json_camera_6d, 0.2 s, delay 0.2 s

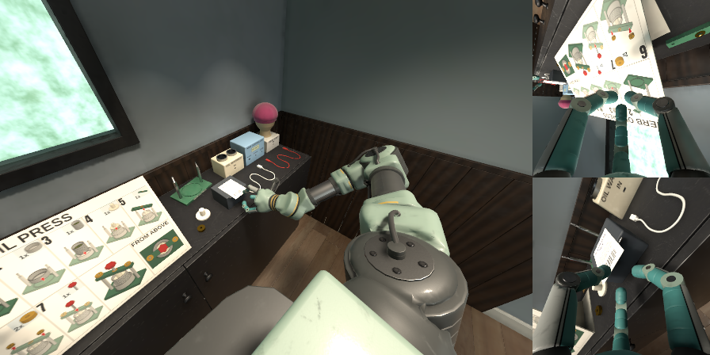R -78 85 753, -70 -4 71, 32 87 36, 36, tips 0 -26 147, 22 13 147, -22 13 147. L -535 282 305, -11 -6 99, -82 57 -6, 12, tips 0 14 147, 12 -7 147, -12 -7 147. Base. Head -43 39. Camera 614, 0 -77 -63
{"right": {"position": [-0.078, 0.085, 0.753], "rotation": [0.634, -0.484, 0.603, 0.322, 0.874, 0.363], "gripper": 0.036, "thumb": [0.000, -0.026, 0.147], "index": [0.022, 0.013, 0.147], "middle": [-0.022, 0.013, 0.147]}, "left": {"position": [-0.535, 0.282, 0.305], "rotation": [0.563, 0.818, 0.117, -0.819, 0.571, -0.055], "gripper": 0.012, "thumb": [0.000, 0.014, 0.147], "index": [0.012, -0.007, 0.147], "middle": [-0.012, -0.007, 0.147]}, "base": [0.000, 0.000, 0.000], "head": [-0.749, 0.682]}

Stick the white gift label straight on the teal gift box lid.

{"right": {"position": [-0.091, 0.079, 0.758], "rotation": [0.627, -0.493, 0.603, 0.325, 0.869, 0.372], "gripper": 0.036, "thumb": [0.000, -0.026, 0.147], "index": [0.023, 0.013, 0.147], "middle": [-0.023, 0.013, 0.147]}, "left": {"position": [-0.535, 0.282, 0.305], "rotation": [0.562, 0.818, 0.117, -0.819, 0.571, -0.055], "gripper": 0.013, "thumb": [0.000, 0.015, 0.147], "index": [0.013, -0.007, 0.147], "middle": [-0.012, -0.007, 0.147]}, "base": [0.000, 0.000, 0.000], "head": [-0.749, 0.682]}
